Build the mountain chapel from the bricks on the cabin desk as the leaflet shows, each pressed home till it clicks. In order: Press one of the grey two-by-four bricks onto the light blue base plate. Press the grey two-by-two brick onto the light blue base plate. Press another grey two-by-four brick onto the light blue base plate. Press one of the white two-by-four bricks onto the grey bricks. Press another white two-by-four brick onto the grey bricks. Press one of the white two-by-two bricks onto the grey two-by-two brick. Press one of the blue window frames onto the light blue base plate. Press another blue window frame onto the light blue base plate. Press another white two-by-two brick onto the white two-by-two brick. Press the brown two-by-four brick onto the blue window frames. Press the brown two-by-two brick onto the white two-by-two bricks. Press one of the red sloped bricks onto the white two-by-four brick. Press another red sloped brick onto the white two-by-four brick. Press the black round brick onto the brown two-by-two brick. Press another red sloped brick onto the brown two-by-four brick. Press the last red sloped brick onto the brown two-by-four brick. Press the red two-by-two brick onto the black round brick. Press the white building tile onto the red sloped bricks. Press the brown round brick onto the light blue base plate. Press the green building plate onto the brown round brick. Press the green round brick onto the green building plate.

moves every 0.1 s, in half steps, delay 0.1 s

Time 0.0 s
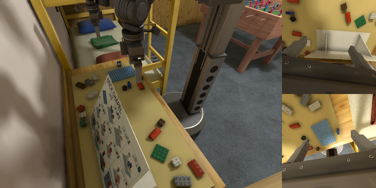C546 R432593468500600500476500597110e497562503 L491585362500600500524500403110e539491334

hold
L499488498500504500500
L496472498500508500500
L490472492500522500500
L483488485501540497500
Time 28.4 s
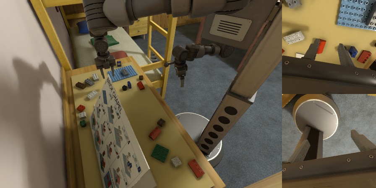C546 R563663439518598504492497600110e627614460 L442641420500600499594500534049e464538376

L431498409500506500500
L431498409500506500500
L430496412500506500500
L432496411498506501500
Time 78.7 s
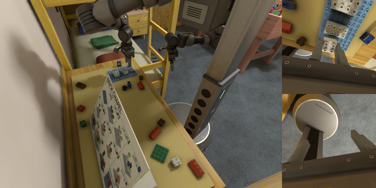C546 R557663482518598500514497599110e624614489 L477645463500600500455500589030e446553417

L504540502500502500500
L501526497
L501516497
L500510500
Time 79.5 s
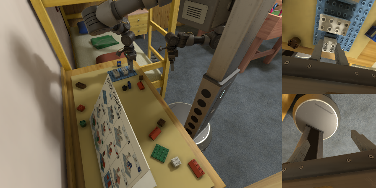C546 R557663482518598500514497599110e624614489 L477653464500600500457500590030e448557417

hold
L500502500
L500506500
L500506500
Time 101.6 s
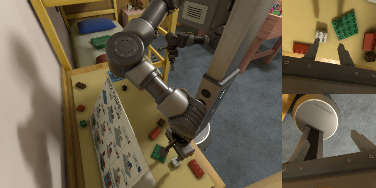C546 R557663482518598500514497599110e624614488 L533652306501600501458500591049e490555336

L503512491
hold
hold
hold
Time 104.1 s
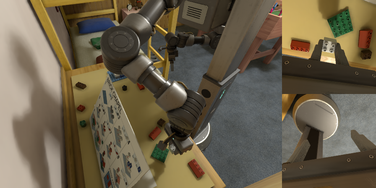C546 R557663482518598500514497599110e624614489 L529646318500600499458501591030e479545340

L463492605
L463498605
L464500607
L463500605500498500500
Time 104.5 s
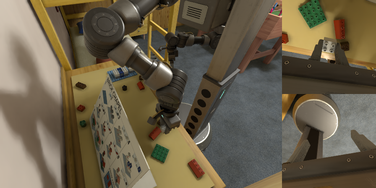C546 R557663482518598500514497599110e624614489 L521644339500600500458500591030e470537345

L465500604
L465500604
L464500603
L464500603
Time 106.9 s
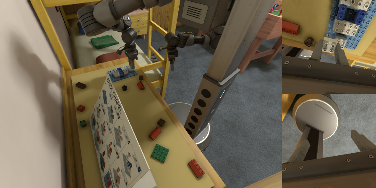C546 R557663482518598500514497599110e624614489 L479645457500600499457501590030e446554412

L493514522501498502500
L498514504
L500510500
hold
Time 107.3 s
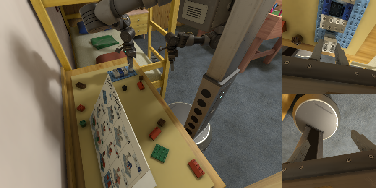C546 R557663482518598500514497599110e624614489 L477648464500600500456500590030e447555417

hold
L502500499
hold
hold
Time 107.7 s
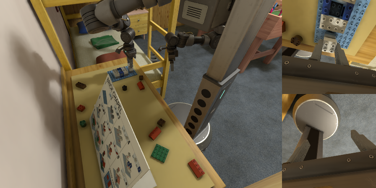C546 R557663482518598500514497599110e624614489 L477648464500600500456500590030e447555417

hold
L500502500
L499504503
L501504502
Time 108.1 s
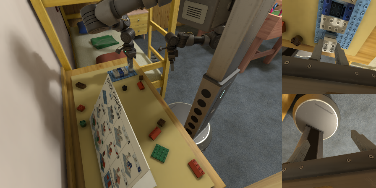C546 R557663482518598500514497599110e624614489 L477649464500600500456500590030e447555417

L500504500
L500506500502502499500
L500506500
L500508500500500500500
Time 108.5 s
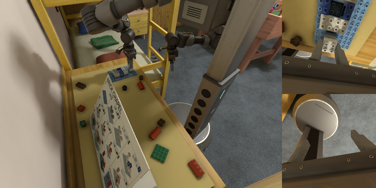C546 R557663482518598500514497599110e624614489 L477649464500600500457500590030e447556417

L500512500
L500516500
L500518500
L500516500
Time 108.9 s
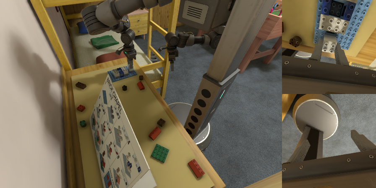C546 R557663482518598500514497599110e624614489 L477650464500600500456500590030e447556417

hold
hold
L500510500
L499502498500500500510
L499500498500500500508
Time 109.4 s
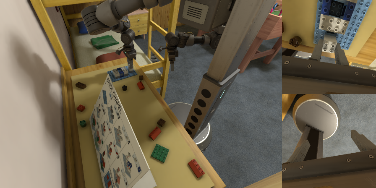C546 R557663482518598500514497599110e624614489 L477650464500600500456500590030e447556417

hold
hold
L503496501
L501476502
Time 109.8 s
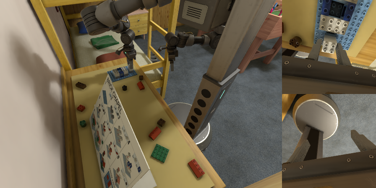C546 R557663482518598500514497599110e624614489 L477650464500600500456500590038e447556417

L494456499500498500507
L468452485500492500500
L438460470500484500514
L413476458499478498500
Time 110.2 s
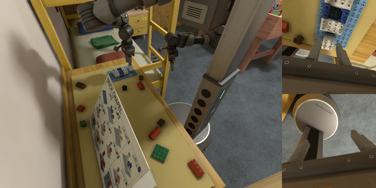C546 R557663482518598500514498599110e624614489 L471641461500600500451500587052e445550411

L400492453499476498507
L394500451500476500500
L395500453501478502506e499468445
L398504454501478502500e501474456
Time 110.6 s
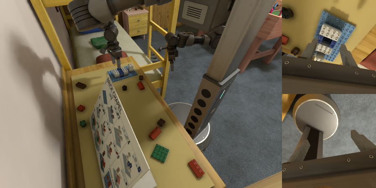C546 R557663482518598500514497599110e624614489 L450641451500600500437500578065e444543398

L397508452500476500505
L397514449500476500500
L398518451500478500504
L398524451498478501500
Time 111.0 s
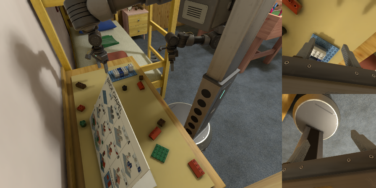C546 R557663482518598500514497599110e624614489 L431643442501600500427500568075e445541393

L400528457499478503504
L402530456499476503500
L403530455501476502503
L411526459500480500500
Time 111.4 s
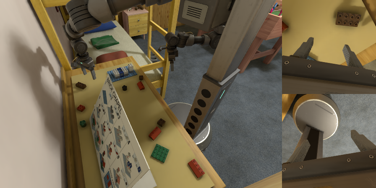C546 R557663482518598500514497599110e624614489 L408649431501600500415500553081e445545397

L426524466498484501500
L450522481498490501500
L472518490499494503500
L488510496
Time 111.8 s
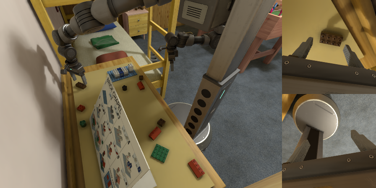C546 R557663482518598500514497599110e624614489 L396654426500600500411500546081e445551409

hold
hold
hold
hold
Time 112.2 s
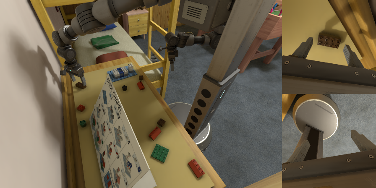C546 R557663482518598500514497599110e624614489 L396654426500600500411500545081e446552409

L501518502
L501534502500498500500
L502538503e513534540
L501528502e512530535
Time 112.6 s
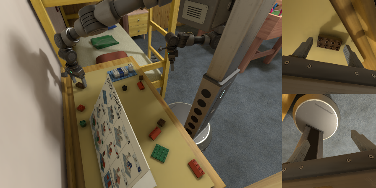C546 R557663482518598500514497599110e624614489 L396659426500600500411500545081e447555413

L500516500e507518522
Le502508511
hold
L500498500500500500460
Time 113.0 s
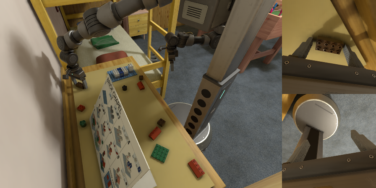C546 R557663482518598500514497599110e624614489 L396662426500600500411500545081e449559418

L500500500500500500460
L500500500500500500460
hold
hold
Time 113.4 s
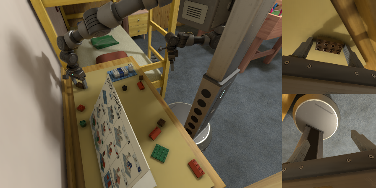C546 R557663482518598500514497599110e624614489 L396662426500600500411500545076e449559418

L500498500500500500460
L500498500500500500460
L501500502500500500490
L503498501500500500490
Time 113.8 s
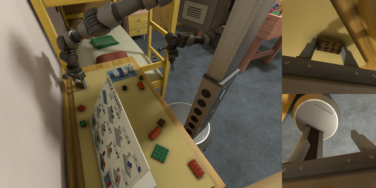C546 R557663482518598500514497599110e624614489 L396661426500600500411500545062e449559418

L509484503500502500490
L520468508500506500500
L542460519500514500500
L568460531500520500500
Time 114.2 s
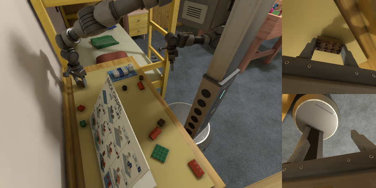C546 R557663482518598500514497599110e624614489 L398658427500600500412500547062e447555410

L583460540502526499500
L590460543501526497500
L590464543501526497500
L593468543501528497500
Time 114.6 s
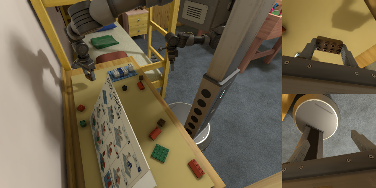C546 R557663482518598500514497599110e624614489 L417648436499600500423500564062e446546393

L594476542501528497500
L594482542499526498500
L595490544499526498500e497500514
L594494545502528499500
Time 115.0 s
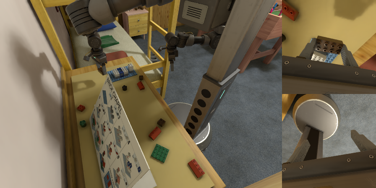C546 R557663482518598500514497599110e624614489 L437644445500600500437500577062e445545393

L593498543502526499500
L592502542499526498500
L580506535499524498500
L564510529500520500500
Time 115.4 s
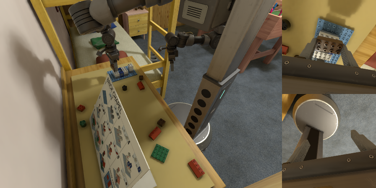C546 R557663482518598500514497599110e624614489 L455644453500600500452500588062e445548400

L537514518500510500500
L515516507
L501514502
L499510498
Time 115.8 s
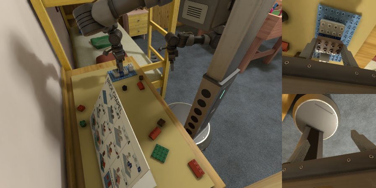C546 R557663482518598500514497599110e624614489 L459647455500600500456500590062e446551403

hold
hold
L500500500
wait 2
L500502500
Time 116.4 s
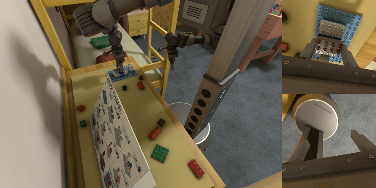C546 R557663482518598500514497599110e624614489 L459648455500600500456500590062e446552403

L498504501
L497506499
L500506500
L502506499
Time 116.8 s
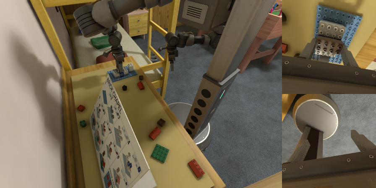C546 R557663482518598500514497599110e624614489 L459649455500600500456500590062e446552403

L500504500
L500508500
L500514500
L500520500
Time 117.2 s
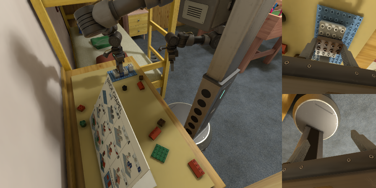C546 R557663482518598500514497599110e624614489 L459650455500600500456500590062e446553403

L500524500
hold
hold
hold
